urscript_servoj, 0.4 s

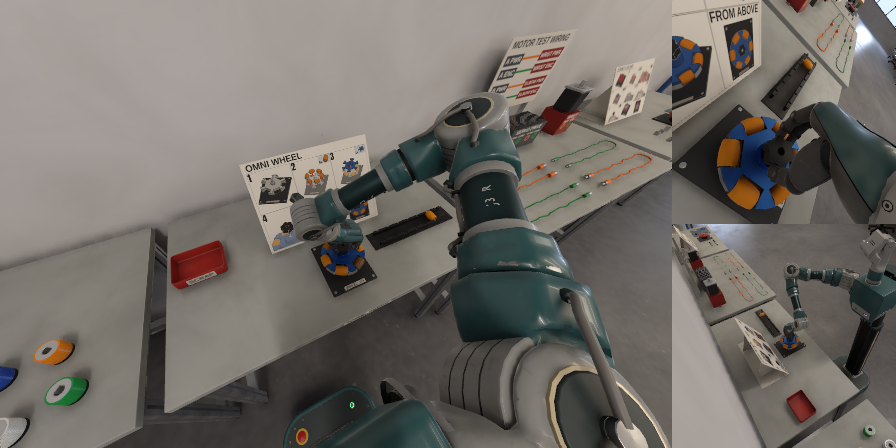R joints 101 40 -128 114 -110 92 -21, 457 -221 101, 0 0 -100, 14 -99 0, 34, tips 15 22 124, 24 72 126, 6 70 125, -9 41 58, -21 40 52. Torso joints 728. Base. Head -26 49. Camera 123 -38 646, 59 -28 -76, -43 -90 0
servoj([1.7638, 0.6928, -2.2425, 1.9963, -1.9173, 1.6128, -0.3645])
rq_move(165)
set_thumb([0.015, 0.022, 0.124])
set_index([0.024, 0.072, 0.126])
set_middle([0.006, 0.070, 0.125])
set_ring([-0.009, 0.041, 0.058])
set_little([-0.021, 0.040, 0.052])
set_torso([0.728])
set_base([0.000, 0.000, 0.0000])
set_head([-0.4466, 0.8597])

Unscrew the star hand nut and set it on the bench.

servoj([1.7516, 0.6771, -2.2256, 2.0112, -1.9369, 1.6211, -0.3781])
rq_move(150)
set_thumb([0.016, 0.019, 0.124])
set_index([0.025, 0.075, 0.126])
set_middle([0.006, 0.073, 0.126])
set_ring([-0.009, 0.040, 0.059])
set_little([-0.021, 0.040, 0.053])
set_base([0.000, 0.000, -0.0004])
